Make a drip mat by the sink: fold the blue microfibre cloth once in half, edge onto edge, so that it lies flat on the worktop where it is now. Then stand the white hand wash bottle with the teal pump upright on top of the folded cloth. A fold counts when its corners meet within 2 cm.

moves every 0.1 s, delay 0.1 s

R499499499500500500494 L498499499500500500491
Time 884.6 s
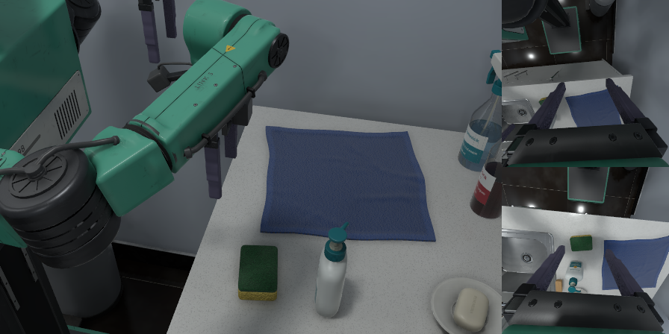C542 R490639402500600501522500598080e455592340 L460624468500600500521500598080e416582522

R501503502500504500500 L500505504500496500500
R505508507500510500484 L502514512500491500475
R510514513500517500500 L505525521499485500500
R514519517500523499489 L507534529499479500482e468501494
R516523520500526499500 L510539532499475500500
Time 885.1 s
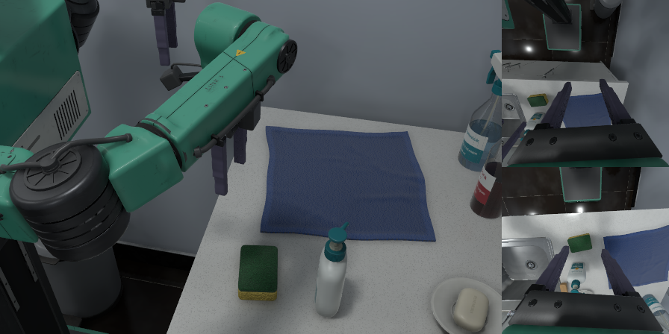C542 R493644406499600500539500592053e457593343 L462632475499600498505502600041e410584522

R517524521500528499489 L514540531499472500495
R518524521500529499500 L522536525500471499500
R519524520501529499490 L529530518500470499500
R517524519501528499500 L537523509500469500500
R515523517501528499500 L543518501501469500500
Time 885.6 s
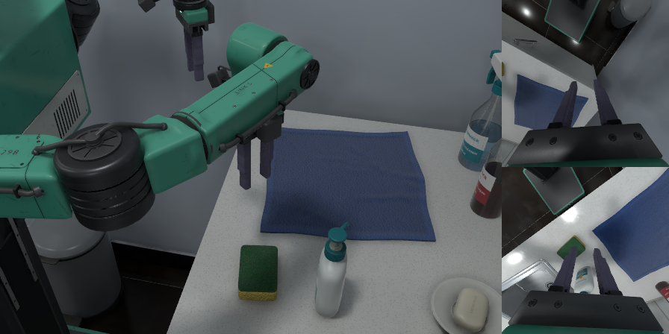C542 R503657417499600500579500561032e462598356 L473651488500600497454503589032e407582521

R512523513500529499500 L546515498501469499500
R509525511500529499500 L545515498501469499500
R506525509500527499500 L544519502501468499500
R504522506500526499500 L543524508501468499500
R503518504501522499500 L539528514501469499500
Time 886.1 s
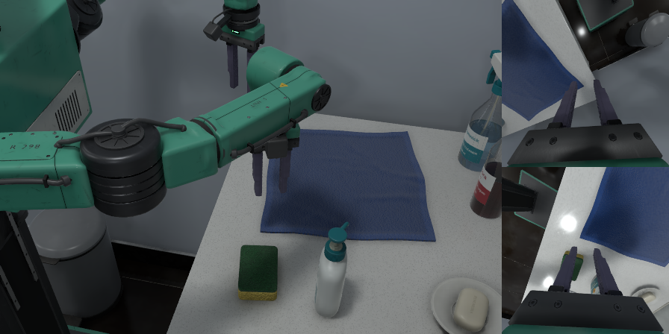C542 R508670424499600500599501514032e463605367 L497661490500600499414501550032e431593525

R501513502501516499500 L535531517501471500500
R500507501500509499500 L528527516501475500500
L520520512501481500500
R498499499500501500500 L511511507500489499500
hold
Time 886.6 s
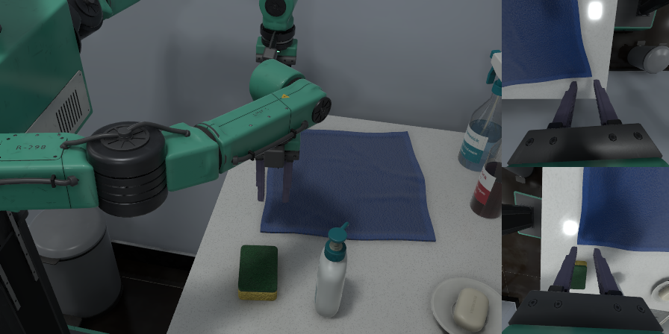C542 R510675425500600500600500493032e463608370 L512675499499600500400499509032e444611522

R498499498 L499499499500499499500
hold
L499499499
hold
hold
hold
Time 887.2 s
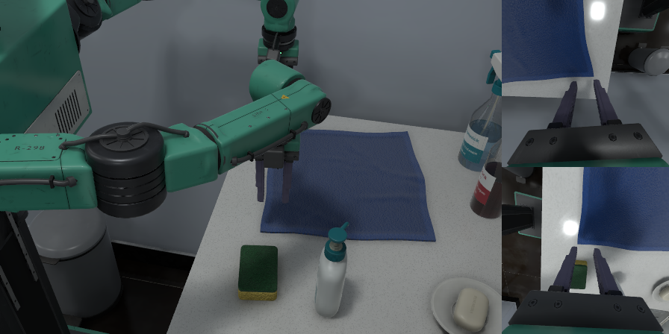C542 R509675425500600500600500493032e463608370 L513675499500600500400500508032e445612522

hold
R497498498 L497498498
R497498498
L498498499
R498499499
hold
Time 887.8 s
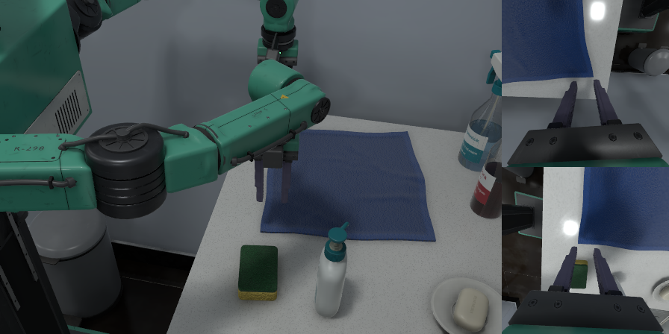C542 R509675425500600500600500493032e463608369 L513675498500600500400500508032e444611522

R498500499 L499500499
R499511500 L499511498
R501524501 L500524497501499500500
R501530501500499500500 L501529497
R501528501 L501528498500499499500
R500522500501499499500 L500523498
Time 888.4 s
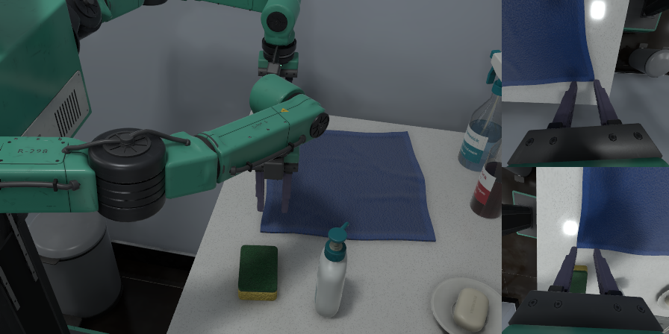C542 R510684425500600500600500493032e463612372 L513683498499600500400499507032e446615521

R499517500 L498517499
R498514499 L498513499
R499512499 L498512499
R499508499 L499508499
hold
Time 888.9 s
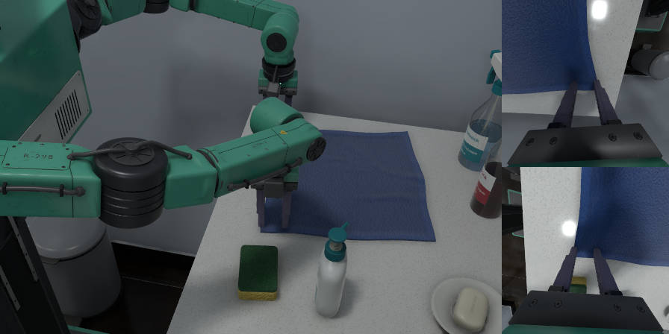C542 R510693425500600500600500494032e462617374 L513693497500600500400500506032e446618520

hold
hold
R499503499 L499503500
R499504499
hold
R499504499
R499505499 L499504499
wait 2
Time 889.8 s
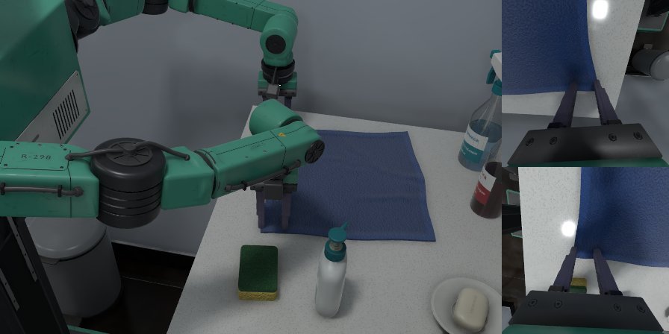C542 R510694425501600501600499494032e462617374 L513694497501600500400501506032e447618520

R499505499500500501490 L500504500500500501490
R500505499500500501490 L501504499500500501490
R502505499500500500493 L502503499500500500490
R503505499 L503504500500500500494
R504505499499500500490 L504504500500500501490
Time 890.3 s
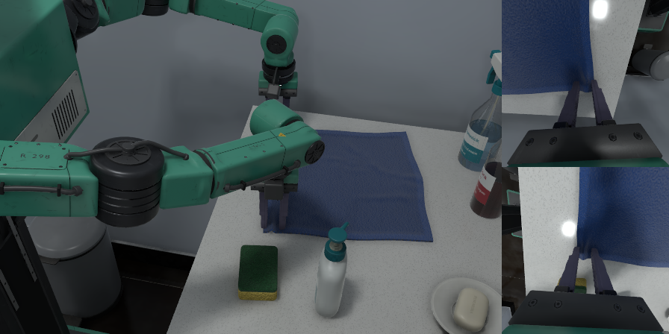C542 R510694425501600501600499494017e461617375 L514694497501600500400501506022e447619520

R504505499499500501493 L504504499
R505505499500500501494 L504504499500500500491
R505505499500500500495 L505504500500500500494
R504505498 L505504500501500500495
R505505498 L504504500
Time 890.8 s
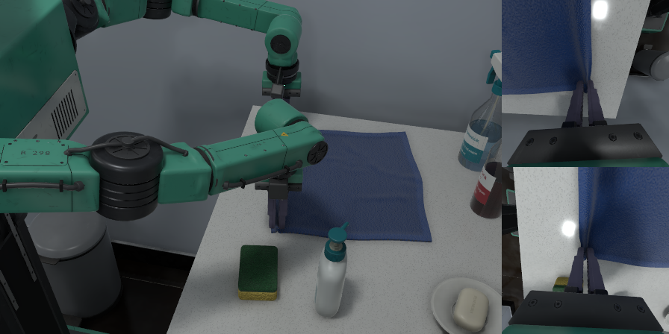C542 R512694426500600500600500494006e461618378 L516694497500600500400500506005e448621519

L503504500
hold
R502505498
L501504500500500500490
hold
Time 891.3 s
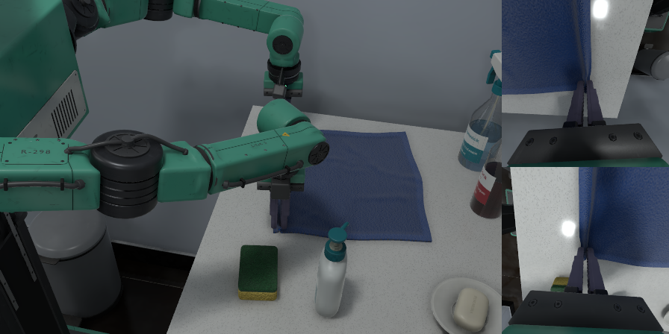C542 R513694426500600500600500494006e461618379 L516694497501600500400500506005e449621518

hold
R492498499 L492497501
R483491500 L483490502
R474487500500501500490 L474486501
R468485500 L468484501
R466488500 L466487501
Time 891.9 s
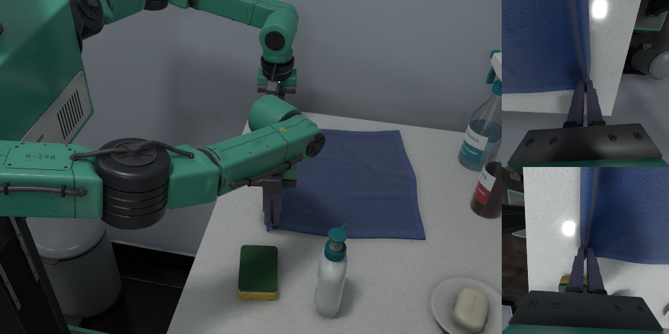C542 R508691426501600500600499494005e462615371 L512691498501600500400501506005e444614522

R468491500 L469490501
R475494500 L474493501
R484494500500500500500 L483493501
R503487499502500495500 L503487500500500499500
R521479498504500490500 L522479498501500498500
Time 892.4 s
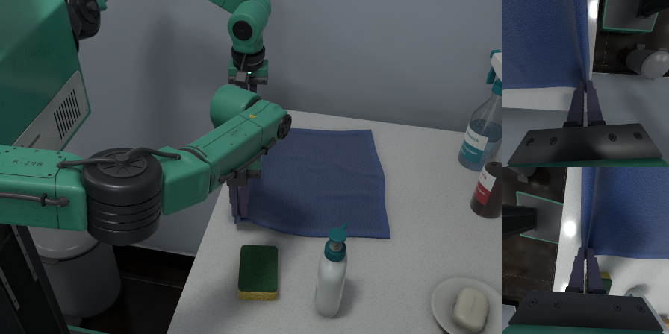C542 R494687426501600500600499493004e463612363 L498686498501600500400501506005e437598525

R532473497504500489500 L532473497501500497500
R537472496504499489500 L537471496501500497500
R542474496504500489500 L542474496501500497500
R546479496504500489500 L546480496501500497500
R548488497504500490500 L548489496502500497500
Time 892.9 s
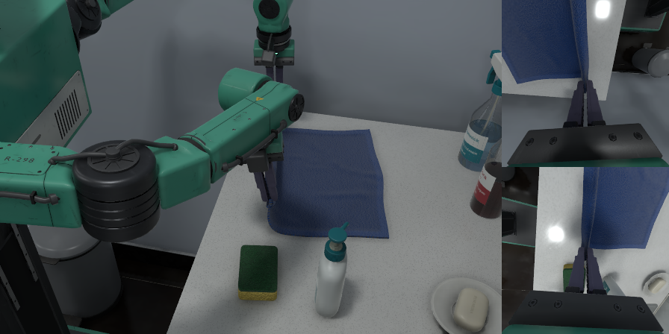C542 R511674425519598508598481493004e463606359 L515674497505600501400505506005e444612522

R547495497503500490500 L548496495502500497500
R540502497503500490500 L541502495502500496500
R532506497503500491500 L533506497
R522506498502500493500 L523506499
R513505498501500495500 L514505499501500497500
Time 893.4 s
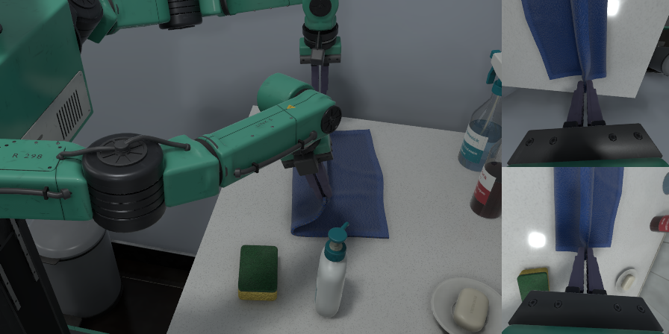C542 R534672424534593513594467491004e463608365 L538673495508600502400508506005e462623508

R505503499 L506503500
L501501500
hold
L499499499
hold
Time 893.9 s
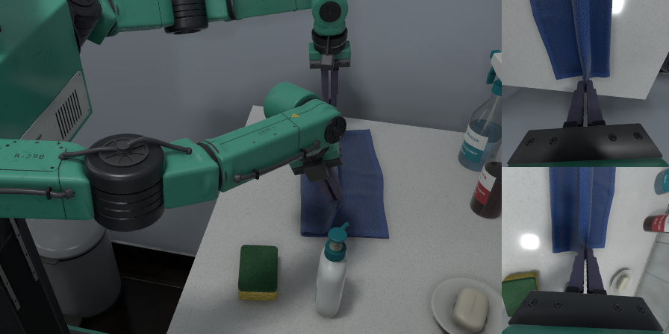C542 R538674424538591514592463491004e463609366 L542674495510599503401510506005e465623506

hold
R507503500501500498500 L504504499
R515508501502500496500 L511509499500500499500
R519514501502499494500 L517515498500500498500
R521518499502499493500 L520519498501500498500
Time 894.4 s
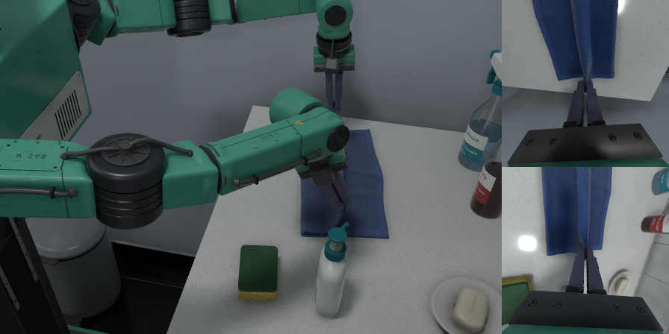C542 R542677424541590515591460490004e463611369 L545677495510599502401510506005e467624503

R520521498502500493500 L519521498501500498500
R517521499503500493500 L516520498501500497500
R512517499502500494500 L512518498
R508513499501500495500 L509514499
R503507499 L504507499
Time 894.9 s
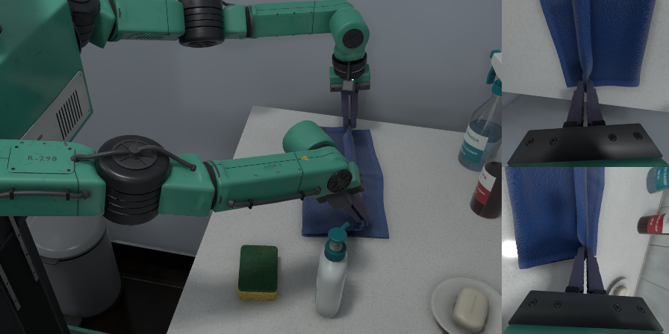C542 R552687424549585519587452490004e461619377 L555688495513599503401512506005e474624494

hold
hold
R497498499500500499500 L498498499500500499500
hold
hold
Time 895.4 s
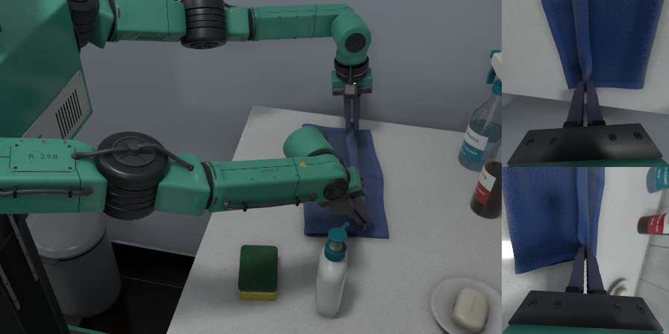C542 R553689424551584519586450489004e460621381 L556689495513599503401513506005e475623491

hold
hold
R497498498
R496498498
hold
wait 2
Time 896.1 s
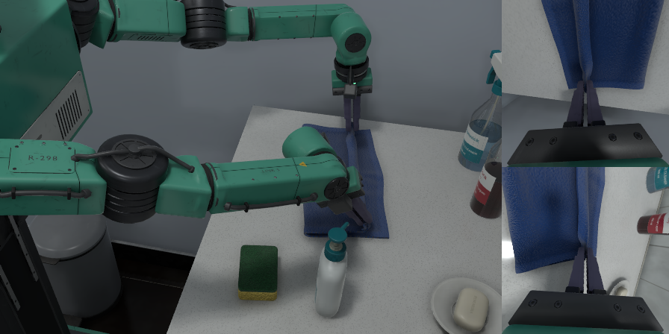C542 R553689424551584519586450490004e460620380 L556689495513599503401513506005e475623491

R497498499501500500516 L498498499500500500515
R497498499501500500524 L498498499500500500523
R498497498 L498498499
R499497499500500499507 L498497499500500499507
R500494499 L500494499
R500490499500500500510 L501490499500500500510
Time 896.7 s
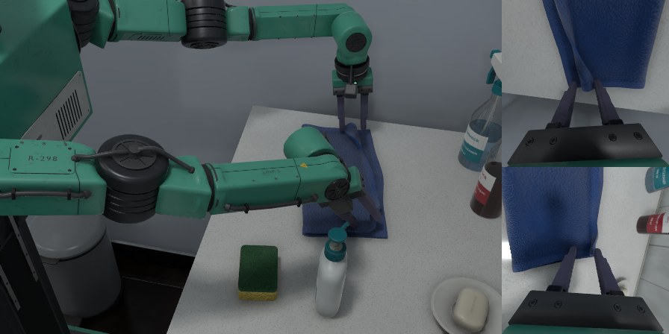C542 R553688424551584520586450489035e460620380 L556689495514599503401513506035e475623491

R501481497 L502481498
R500473497 L502472498
R496464496 L500462498
R492459496 L497457499
R492461496 L496459499
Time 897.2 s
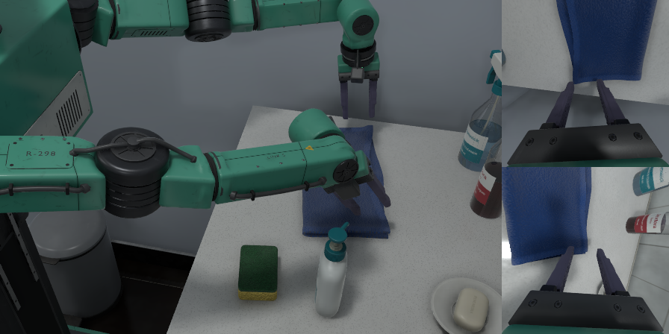C542 R555678424551584520586450489045e462615376 L558678494514599503401513506045e477618491

R493468497 L496467499
R495481498 L497480500
R497493499
L498499499
hold
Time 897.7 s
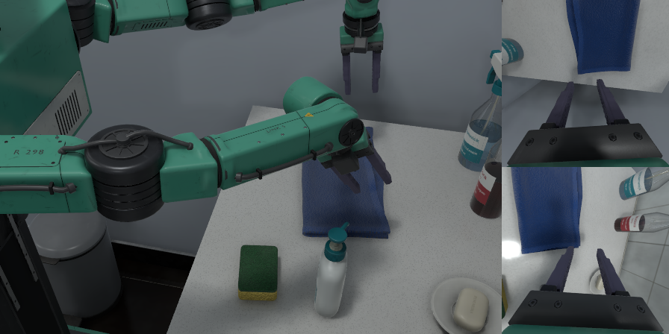C542 R552664423551584520586450489045e463608369 L558664495514599503401513506045e477613492

hold
hold
hold
L497499499
L497499498
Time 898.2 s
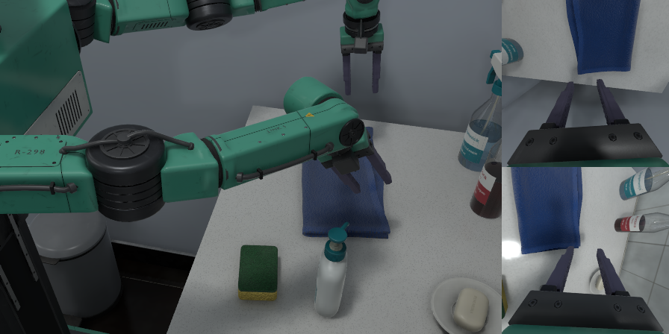C542 R552665423551584520586450489045e463608369 L558664494514599503401513506045e477613492

L497499498
L497499499
hold
hold
R487496495499500500500 L495495488500501500500
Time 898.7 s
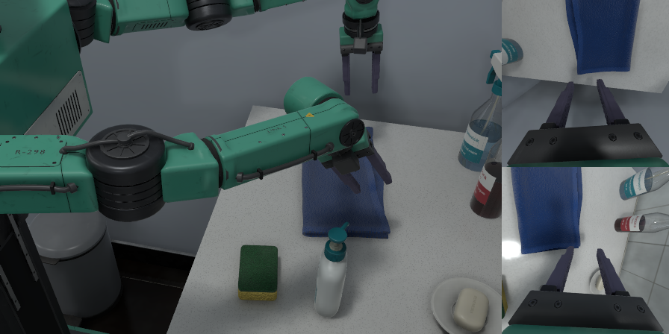C542 R553665423551584520586450489045e463608369 L557664494514599503401513506045e477613493

R475492491499500501500 L492491476499502501504
R463489485499501503500 L488486464498502502500
R454487481499501504500 L486482456497503502506
R448486481499501504500 L486481451497503502500
R447486482499500505500 L486481451497504503500
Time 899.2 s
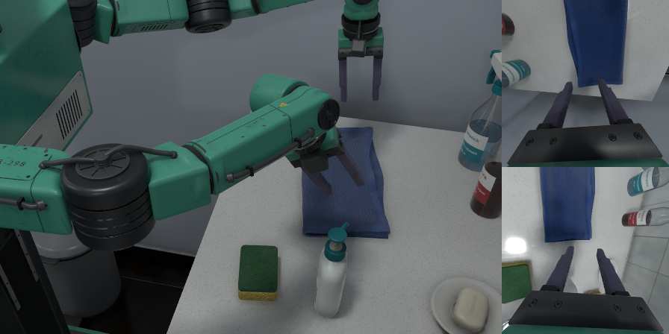C542 R537660417548586518587453489045e461603354 L553659479511599500401511510051e476615492

R448487482499500505500 L486481451497504503500
R448489481499501505500 L486482451497503503504
R447490481498501505500 L485485450497503502500e508502478
R447490481498501506500 L485486449497504502505
R446492481498501507500 L485489449496504503500
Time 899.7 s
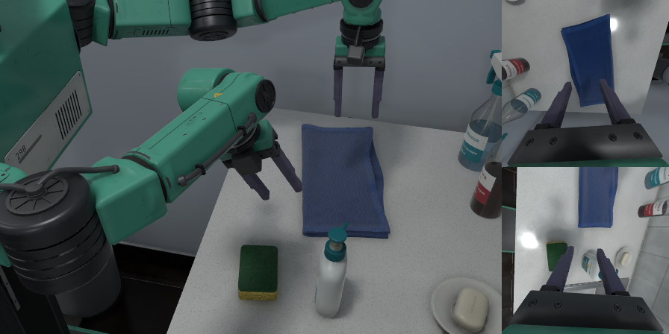C542 R510654407543589515590459489045e453595335 L547650452507600494401508515060e480614485

R446494481498501507500 L486492449496504503505
R446495481498500507500 L486495449497504503500
R446496481498500507500e479495481 L486497449497504502504
R448497482498501507500e479495482 L485498448496504502500
R451497483498501506500e479496484 L485499448496504502505
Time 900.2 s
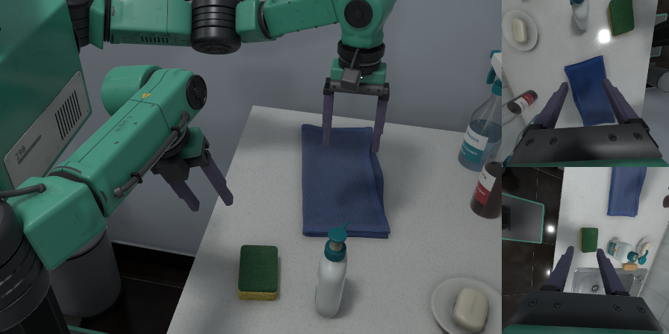C542 R483651397533594512594468490045e443592323 L541647425501599488403504522069e483613471

R461497487498501505500e484499488 L485499449496504503500
R473498491498500504500 L486500450497504503504
R486499495 L487499451497503502500
L488500455497503501500
R498500501 L490499465497503501500
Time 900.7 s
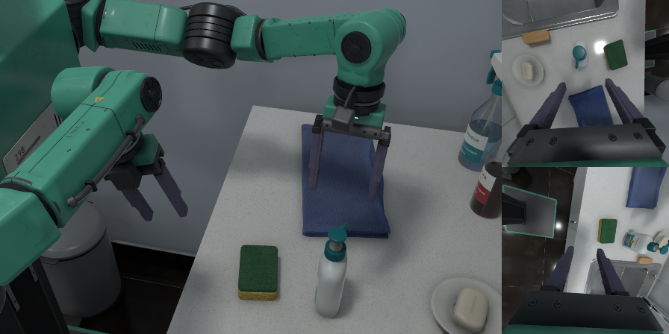C542 R468650392528596510596473490045e435591317 L534647398495598483404500529078e483610454

L492499477
L495499490
L498499498499500500500
hold
hold
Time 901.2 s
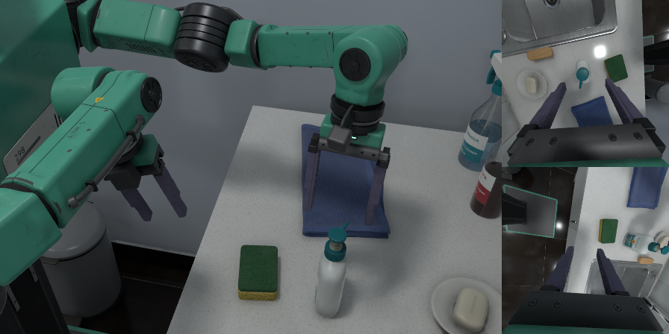C542 R468651392527596510596474490045e435591317 L532647389493598481405500531078e481606445

hold
hold
R500499501 L498500502
R501500502 L499500504
hold
hold
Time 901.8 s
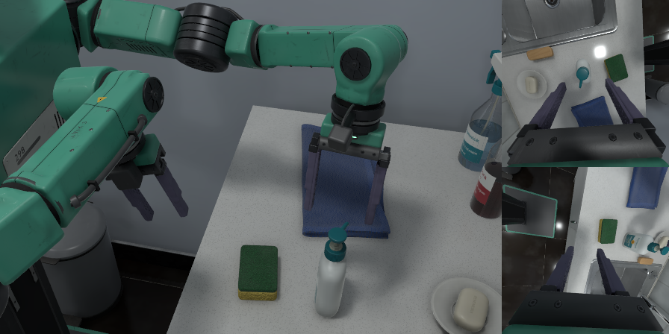C542 R469651392527596510596474490045e435591317 L532647390494598481405500531078e481606446

hold
hold
L498508498500497500500
L498519496499493500500
L498528494499492500500
L498532494500492500495
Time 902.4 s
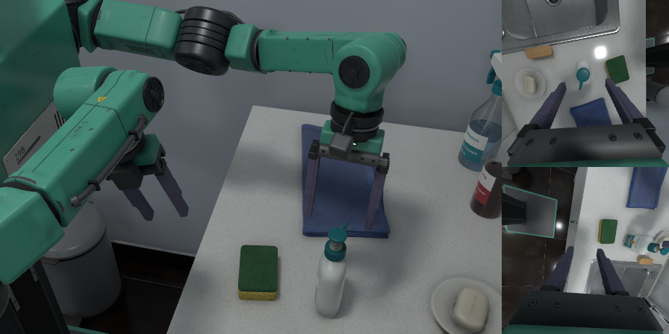C542 R468651392527596510596474490045e436592317 L532651389494598480404500527078e481609446

L498532494
L497531494500498499493
L497530494499500499495
L497529495499500500496
L497524496
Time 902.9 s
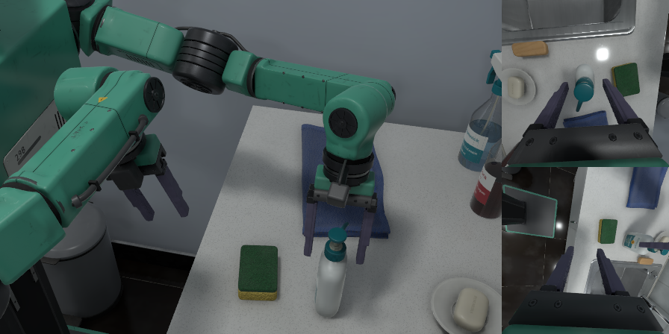C542 R469651392527596510596474490045e435592317 L532668385496598480402500519068e480617445

L497518497
L498509499
hold
hold
L498499501500500500493
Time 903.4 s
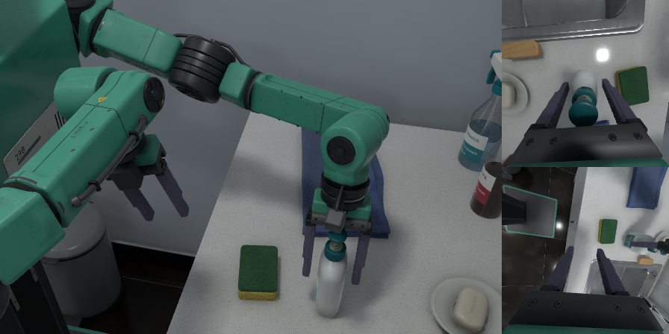C542 R469651392527596510596474490045e436592317 L531677383496598479402500519065e479619443

hold
hold
L499498502500500499493
hold
L498499502500500500493
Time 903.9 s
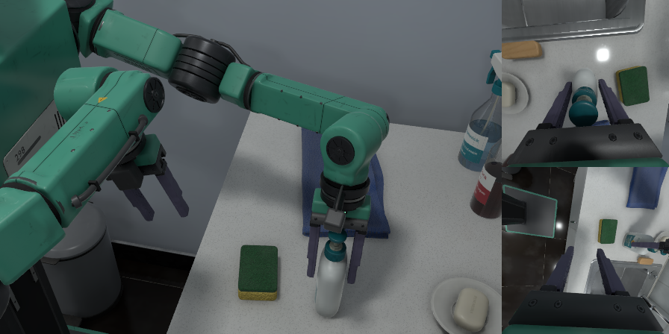C542 R469651392527596510596474490045e435592317 L531676383496598480402500519051e479619443

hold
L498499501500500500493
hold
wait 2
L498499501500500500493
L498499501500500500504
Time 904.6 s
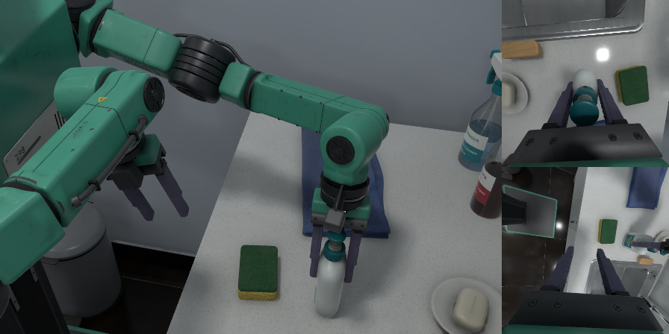C542 R469651392527596510596474490045e435592317 L531676383496598480402500519042e479619443

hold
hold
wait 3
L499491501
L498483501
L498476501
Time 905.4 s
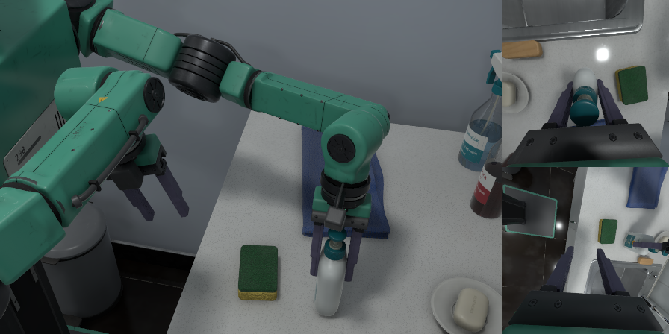C542 R469651392527596510596474490045e435592317 L531675383496598480402500519042e479618443

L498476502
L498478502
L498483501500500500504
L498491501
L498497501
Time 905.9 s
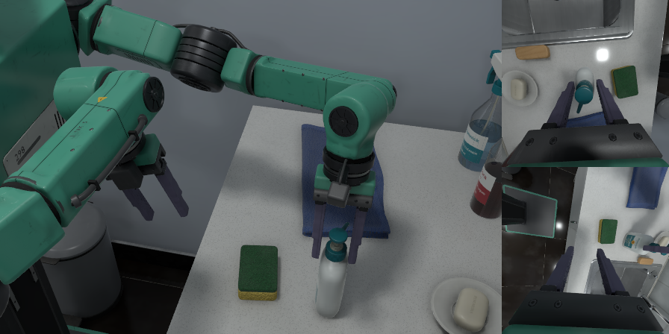C542 R469651392527596510596474490045e435592317 L531664383496598480402500519043e480614444

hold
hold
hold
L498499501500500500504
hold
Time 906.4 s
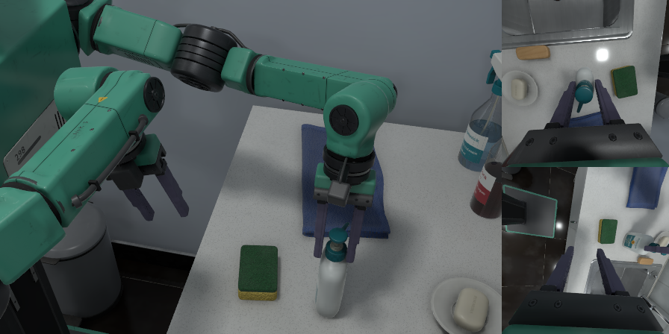C542 R469651392527596510596474490045e435592317 L531664383496598480402500519037e480614444

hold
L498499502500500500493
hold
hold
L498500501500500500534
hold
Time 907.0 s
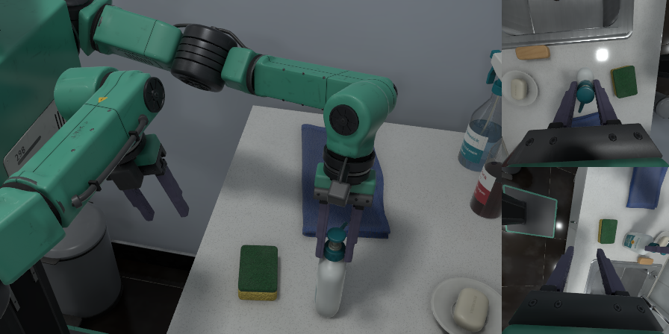C542 R469651392527596510596474490045e435592317 L531664383496598480402500519031e480614444

hold
L498502501
L498508502
L499515502
L499519502
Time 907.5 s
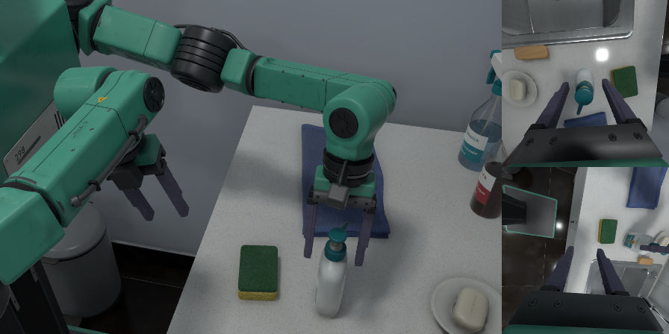C542 R469651392527596510596474490045e435592317 L531666383496598480402500519065e480615444

L499521501
L498519502
L498514501
L499508502
hold
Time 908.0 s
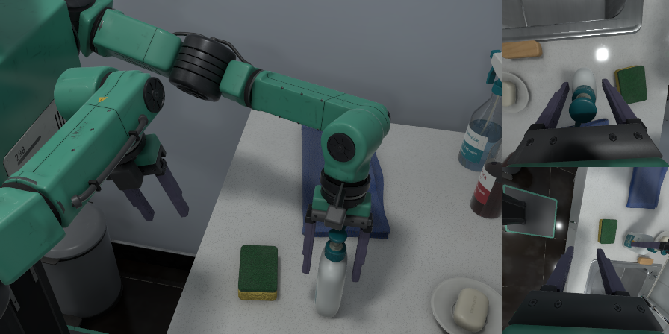C542 R469651392527596510596474490045e435592317 L531676383496598480402500519065e479618443

L498499501
L498498501500500499493
hold
hold
L498499501499500500493
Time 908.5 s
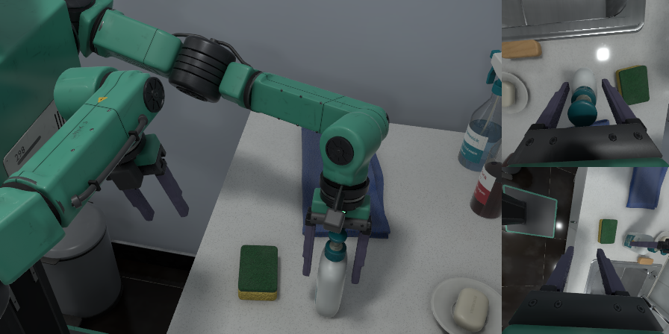C542 R469651392527596510596474490045e435592317 L531677383496598480402500519058e479619444

hold
L498499501500500500493
hold
L498499501500500500493
hold
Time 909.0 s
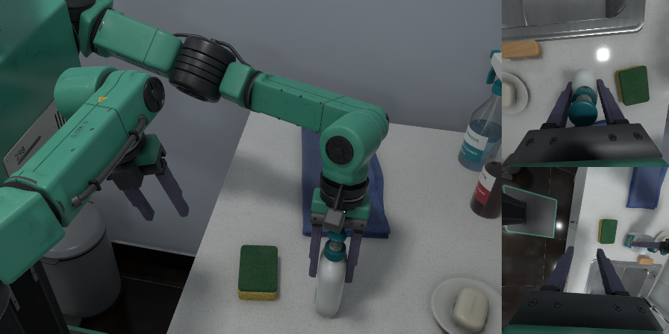C542 R469651392527596510596474490045e435592317 L531677383496598480402500519044e479619444

hold
hold
L499499502500500500493
L499499502500500500504
hold
L498499501
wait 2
L498491501
L498483501
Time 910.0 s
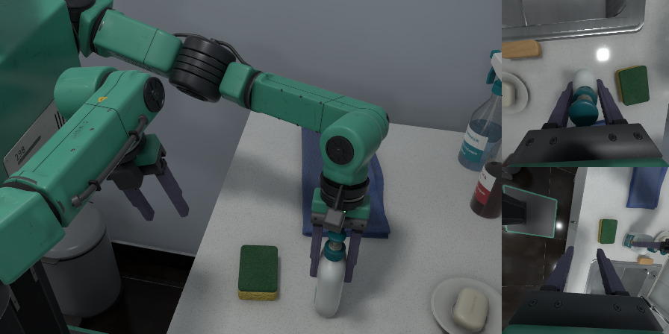C542 R469651392527596510596474490045e435592317 L531677383496598480402500519042e479619444

L499476501
L498474502
L498477501
L498482501
L498490501
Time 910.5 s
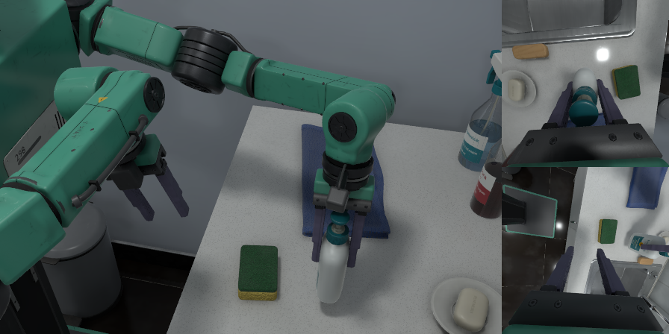C542 R469651392527596510596474490045e435592317 L531666383496598480402500519042e480615444

hold
hold
L501499514
L503498527
L506499541
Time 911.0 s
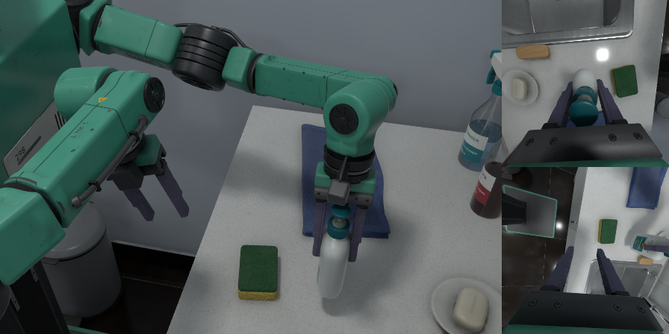C542 R469651392527596510596474490045e435592317 L532664385496598480402500519042e480615446

L508499550
L510499555
L510498555
L510499554e498506529
L510499554
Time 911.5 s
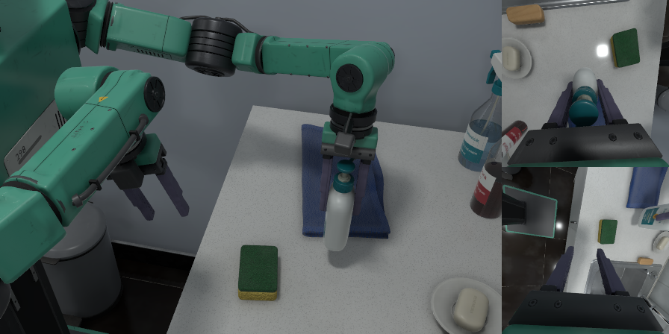C542 R469651393527596510596474490045e435592317 L537664410496598479402501519042e482621465

L510499554
L510499554
L510499554
L509499554
L509498549
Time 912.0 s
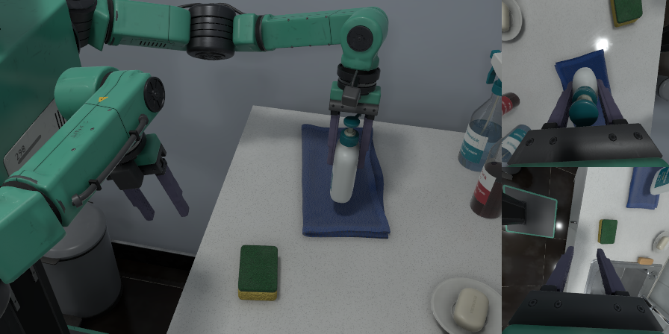C542 R469651393527596510596474490045e435591317 L543664439496598479402500519042e480621480

L507501543
L505508529
L502515516
L500518506
L499517501
